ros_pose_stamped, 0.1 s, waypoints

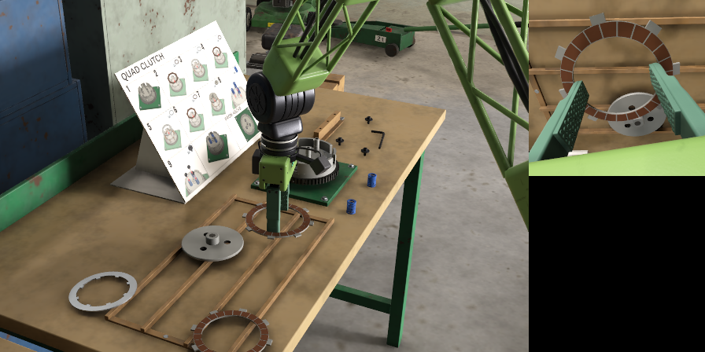R 814 -43 80, 0 0 -100, -66 75 0, 71. Base. Camera -67 646 765, 71 -53 -47, -60 -80 1
pose: {position: {x: 0.8145, y: -0.0435, z: 0.0798}, orientation: {x: -0.352, y: 0.936, z: -0.001, w: 0.002}}
gripper: {position: 0.0711}
base: {forward: 0.0000, left: 0.0000, turn_left: 0.000}

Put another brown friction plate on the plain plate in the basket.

pose: {position: {x: 0.8518, y: -0.0893, z: 0.0937}, orientation: {x: -0.332, y: 0.943, z: -0.001, w: 0.002}}
gripper: {position: 0.0757}
base: {forward: -0.0001, left: 0.0003, turn_left: 0.001}
